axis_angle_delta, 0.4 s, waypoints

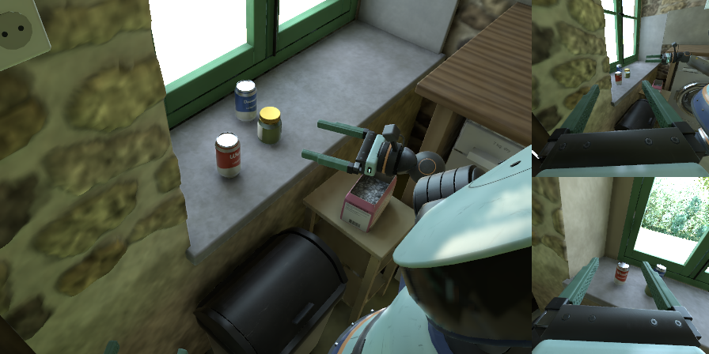R 297 -467 861, 99 -11 -7, -10 -99 11, 80. L 384 69 927, 19 -98 -7, -98 -20 5, 80. Camera 182 227 1500, 21 -64 -74, -95 -32 2

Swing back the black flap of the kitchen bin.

right position: 0.5 0.4 -1.9; rotation: 0.08 0.96 0.27 3.7; gripper: 4.4
